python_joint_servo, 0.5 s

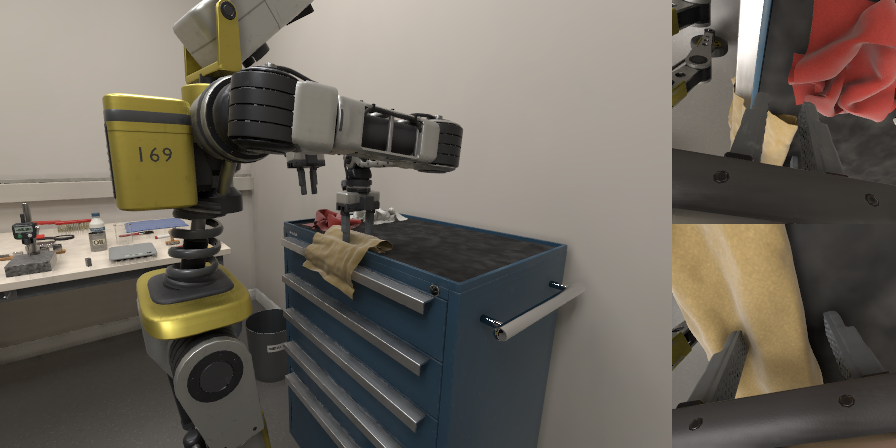R joints 83 9 -92 92 -97 87 -8, 400 33 410, 0 0 -100, 100 1 0, 66. L joints 123 66 -118 119 -71 79 -41, 372 246 517, 0 -18 -98, 100 1 0, 26. Torso joints 484. Base. Camera -117 -626 614, 55 81 -20, 83 -56 0
right.servo_j([1.450, 0.160, -1.605, 1.598, -1.689, 1.520, -0.138])
right.gripper.move(0.066)
left.servo_j([2.140, 1.159, -2.054, 2.078, -1.240, 1.371, -0.718])
left.gripper.move(0.026)
torso.move(0.484)
base.move(0.000, 0.000, 0.000)

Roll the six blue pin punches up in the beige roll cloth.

right.gripper.move(0.061)
